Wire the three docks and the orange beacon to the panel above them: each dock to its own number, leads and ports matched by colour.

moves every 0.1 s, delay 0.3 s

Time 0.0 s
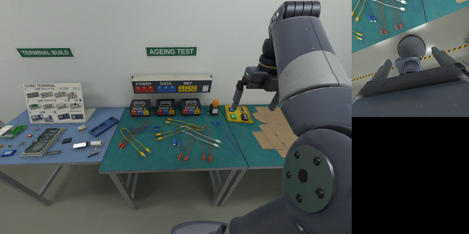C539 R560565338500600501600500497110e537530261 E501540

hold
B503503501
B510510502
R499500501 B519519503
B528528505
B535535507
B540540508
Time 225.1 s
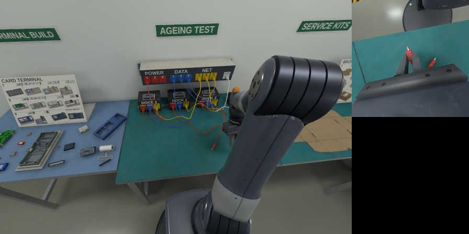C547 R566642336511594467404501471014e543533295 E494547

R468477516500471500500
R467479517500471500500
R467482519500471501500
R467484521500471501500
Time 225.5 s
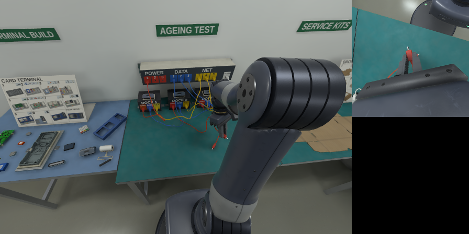C547 R551630343524594474426500433014e534530288 E494547

R468486521500471500500
R467487522500471500500
R467489524500471501500
R468490524500471501500
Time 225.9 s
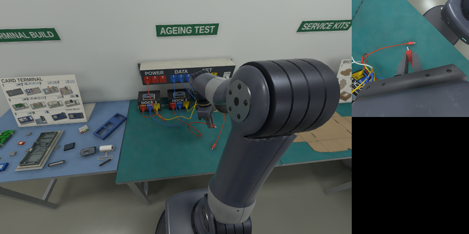C547 R537622351532594487462500408014e530530285 E494547

R468491525500471500500
R468492525500471500500
R467494526500471501500
R467494526500471501500
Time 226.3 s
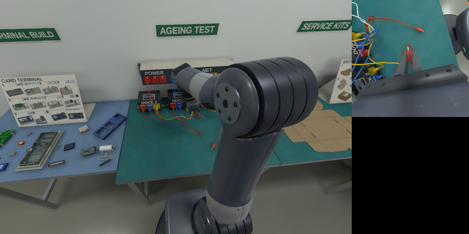C547 R522618361535594502505500400014e526530286 E494547

R468495526500471500500
R467495527500471500500
R467496527500471501500
R467496527500471501500
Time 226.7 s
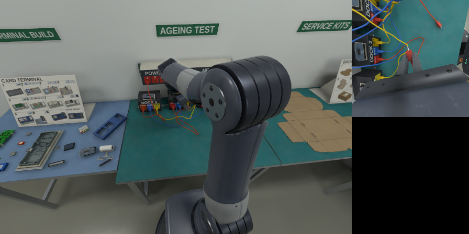C547 R507615373531594516547500412014e521532290 E494547

R467495528500470501500
R467495526500471501500
R467495526501471500500
R467495527501471500500
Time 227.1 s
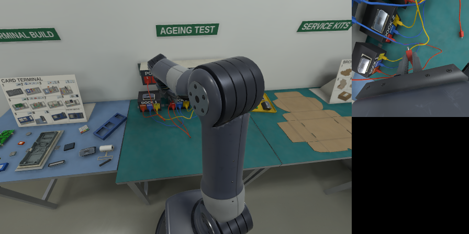C547 R493613384521594527580499440014e517534295 E494547

R468495527500471501500
R469496527500472501500
R474496530500477500500
R481497532500484500500
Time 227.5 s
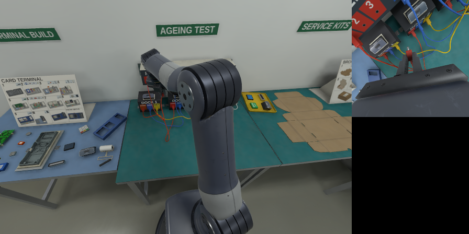C547 R478611396508594534598499480014e512538302 E494547

R490499525500491501500
R497499515
R500498507
R500499503
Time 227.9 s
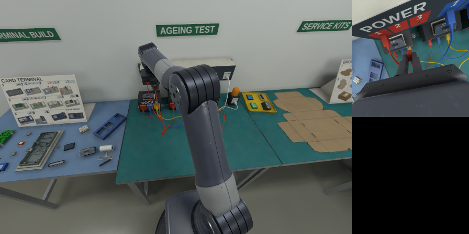C547 R467610409497594534600499510014e508546313 E494547

hold
R501499500
hold
hold
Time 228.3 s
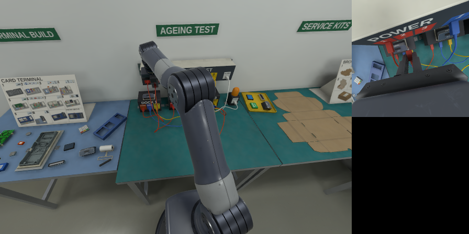C547 R467610412496594534599500511014e507549317 E494547

hold
hold
hold
R502498498
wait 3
R501498504
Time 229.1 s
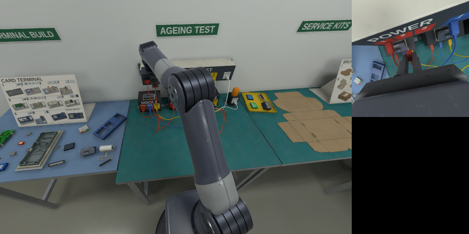C547 R467610412496594535599500511014e507549317 E494547

R501497510501500500500
R501497512
R501498511
R500499509
R500499508
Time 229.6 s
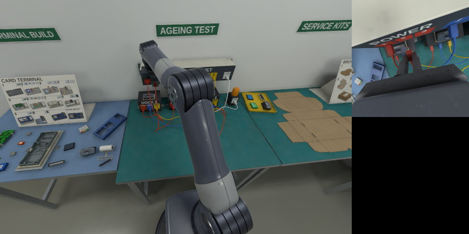C547 R467609415496594535599500511014e506551319 E494547

R500499510
R500499513
R501499517
R500499519
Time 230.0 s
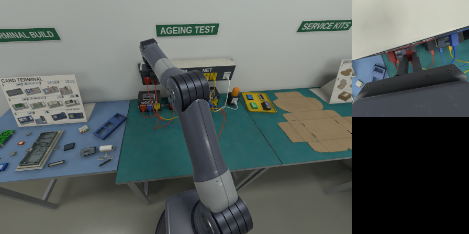C547 R466609419496594535599500511014e505554322 E494547

R500499518
R501499515
R501499510
R502499505
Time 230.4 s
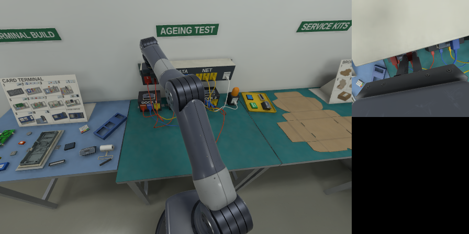C547 R466609422497595532599499511014e503560328 E494547

R502499504
R502499505
hold
hold
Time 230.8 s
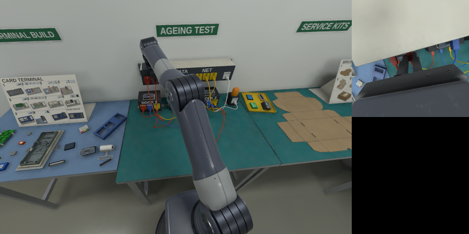C547 R466609421496594533599500511014e504558327 E494547

R502499505502501501510
R502499505502501501505
hold
hold
R501495496501500500511
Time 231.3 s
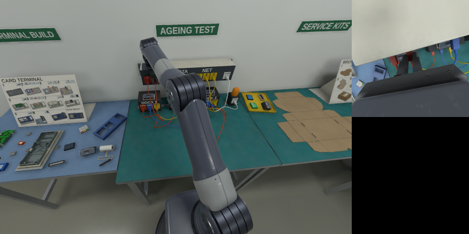C547 R466609421496594534599500511015e504558326 E494547

R501490490
R502484479
R504479468
R510482460500495500500
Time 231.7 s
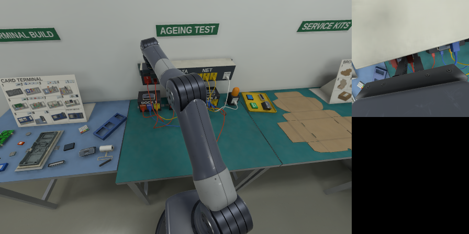C547 R466609422496594535599501510019e505557325 E494547

R520491455500486500500
R530500456500478500500
R535505460499472500500
R537508463499469500500
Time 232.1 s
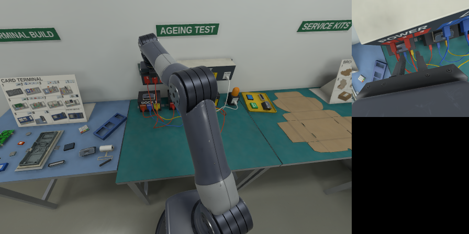C547 R468602410495593535599500513030e509546313 E494547

R537509465499470500500
R538509464499469500500
R537509465499469499500
R538510465500469499500
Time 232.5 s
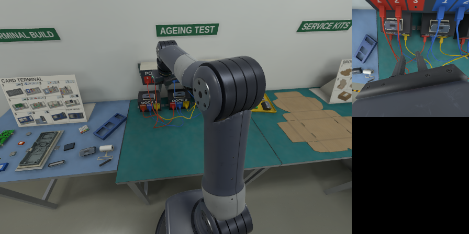C547 R482603393482593531587500550030e520534297 E494547

R537511466500469500500
R537513468499469500500
R537516469499469499500
R538518470500469499500
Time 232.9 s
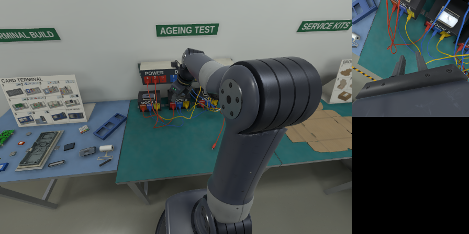C547 R498608378471594520556500583030e529530287 E494547

R538520472500469500500
R538524474499468500500
R538528476500468499500
R538531479500469499500
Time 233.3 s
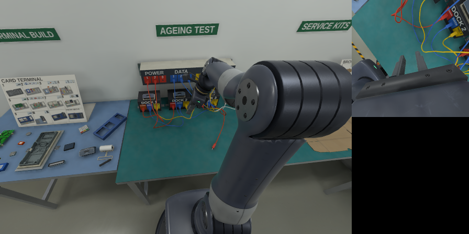C547 R514615365466594505514499599030e533529283 E494547

R539534482500470500500
R539537484500470500500
R538539485500469499500
R534539486500472499500
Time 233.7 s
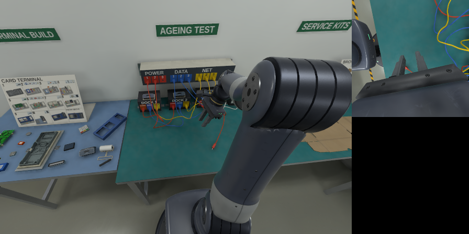C547 R530627354467594489467500595030e537531289 E494547

R528539489500477500500
R519533493501485500500
R509523496501493499500
R502512498
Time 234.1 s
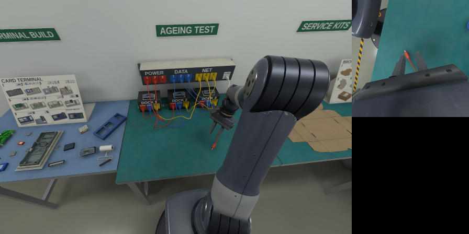C547 R546643348475594476430500572030e543535300 E494547

R500506500
R500502500500500500500
hold
R500500500
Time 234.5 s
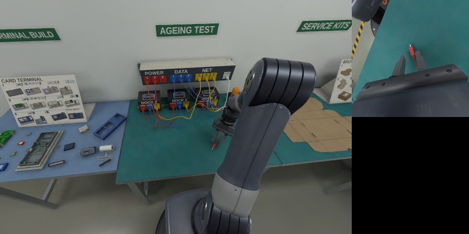C547 R551654346479594473421500561030e546539306 E494547

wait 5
R499500500
hold
hold
hold
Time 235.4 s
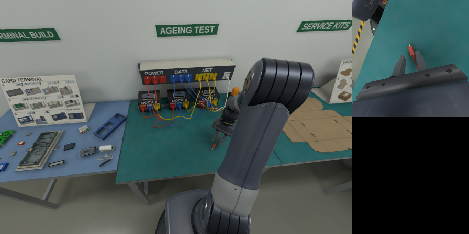C547 R551655346479594473421500561030e546539307 E494547

R498503498500499500500
R495507496500498500500
R494512496500497500500
R494515496
R497514498500499500500
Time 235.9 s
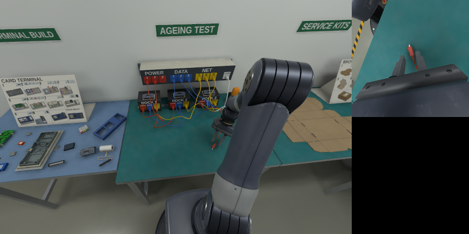C547 R551656346479594473421500561030e546539307 E494547

R499511499
hold
R500501499
R500501499500500500471
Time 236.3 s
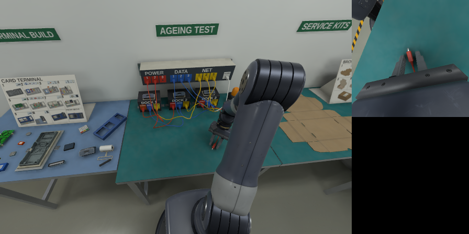C547 R549661345480594472419500558030e546541310 E494547

hold
hold
hold
hold
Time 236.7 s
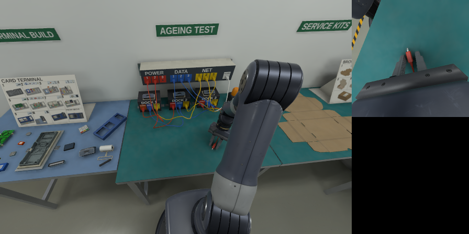C547 R548663345480594473419500558024e546542311 E494547

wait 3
R501494499
R500486499
R496472502500504500500
R491462505500510500500
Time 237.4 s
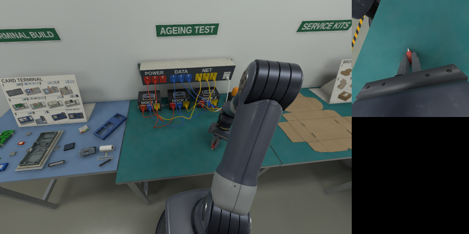C547 R548663345480594473419500558011e546542311 E494547

R484461510500519500500
R477465513500526500500
R473468515500529500500
R473470515500530500500
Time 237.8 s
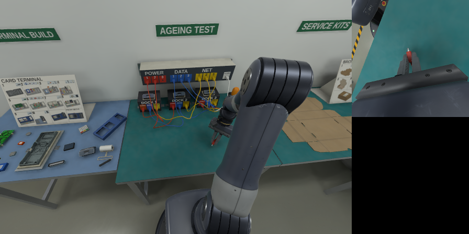C547 R547652346479594474423500564011e544537304 E494547

R474471515500530501500
R474471516500531501500
R474471516500531500500
R473470516500531500500
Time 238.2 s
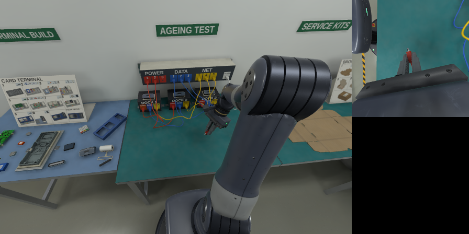C547 R536638352470594485455500589011e539533295 E494547

R474471516500530500500
R474472516500530500500
R471473519500531501500
R469477522501530501500
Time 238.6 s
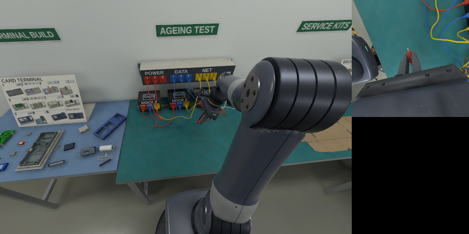C547 R524625359466594500500500600011e535530286 E494547

R464482528501530501500
R460487533501529502500
R459493536502528503500
R459496537503527503500
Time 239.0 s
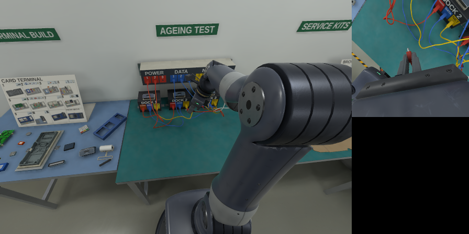C547 R512614367469594515543500590011e532528280 E494547

R461497539503528502500
R464498540504529502500
R472499539504530502500
R480499538504529502500
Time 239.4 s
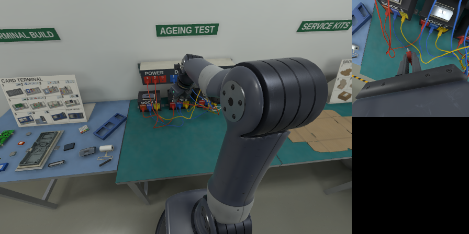C547 R494610382475592529576500565011e527530287 E494547

R487499540504524501500
R491500540503518501500
R495501529501510500500
R499500516
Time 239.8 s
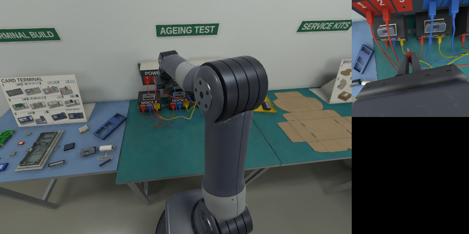C547 R481609399488590541596500528011e518535299 E494547

R500498508
R501498504
hold
hold
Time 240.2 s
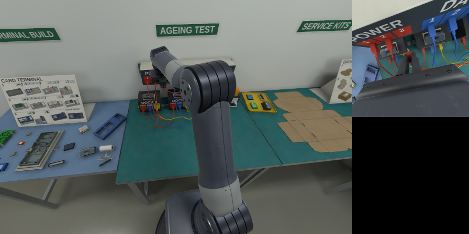C547 R478610412496589545599499511011e513542310 E494547

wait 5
R501499499
hold
hold
hold
R500499504502501501500
R499500509504501502500
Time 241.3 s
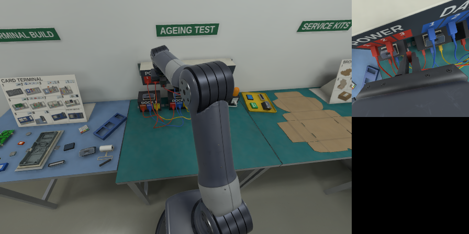C547 R478609413495589545599499511011e513543311 E494547

R499501513504500501500
R499500514503500501500
R499499512
R500499509
R500498506501500500500
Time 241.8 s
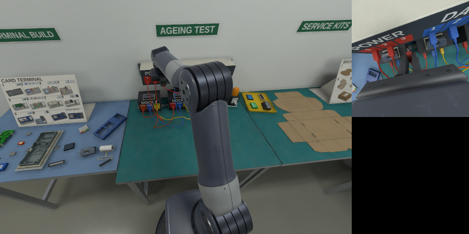C547 R478610417495587548599500511011e513544312 E494547

R500499504
R500499503
hold
hold
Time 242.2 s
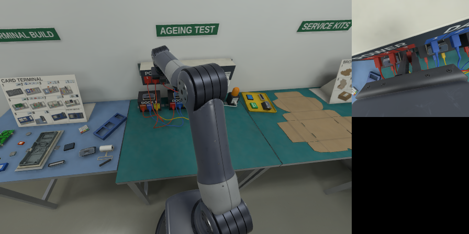C547 R477610421494587549599501511011e512546315 E494547

R500498507
R500499512
R500498516
R499499519
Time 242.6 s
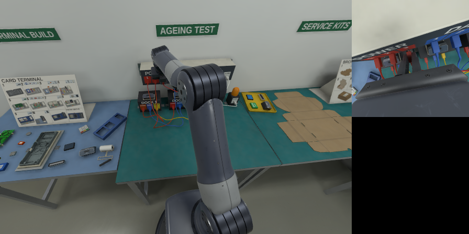C547 R477610422494587549599501511011e512546316 E494547

R500499516505501501500
R499500516508500502500
R500499516505500501500
R500498515501500500500
